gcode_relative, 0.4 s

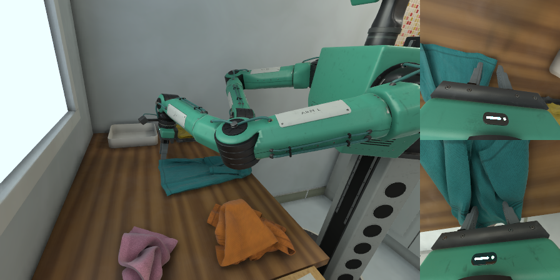R 410 -55 795, 0 -1 -100, 39 -92 1, 57. L 713 -25 827, 12 4 -99, 39 -92 1, 34. Base. Camera 507 682 1227, 3 -91 -41, -99 -6 8

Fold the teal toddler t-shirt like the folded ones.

T2 G91 G1 X-0.6 Y0.8 Z-6.7 A-0.3 B0.4 C0.0 S33.6
